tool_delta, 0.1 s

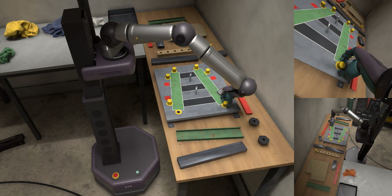R 362 903 869, 0 100 0, -11 0 99, 33, tips 14 23 124, 24 71 125, 6 71 125, -10 41 60, -21 39 55. Base. Camera 1804, -4 70 72, 100 6 0

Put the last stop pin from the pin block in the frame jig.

R500500500500500500501t500500500i500500500m500500500r500500502l500501503
